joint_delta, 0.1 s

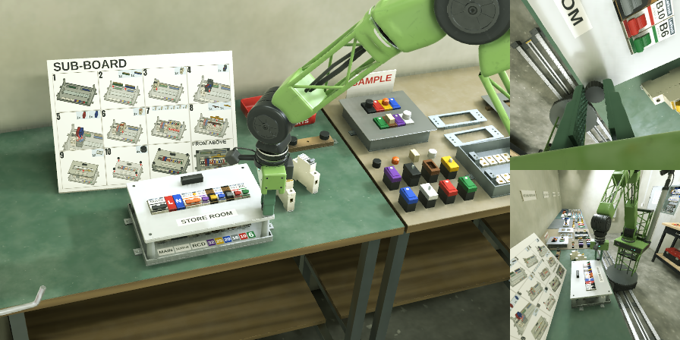R joints -8 32 109 0 38 -30, 787 107 83, 0 0 -100, 62 -78 0, 23. Torso joints 566. Base. Camera 176 1213 1165, 40 -68 -61, -84 -54 5

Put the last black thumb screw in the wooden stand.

R500500499501500311488 B500500500
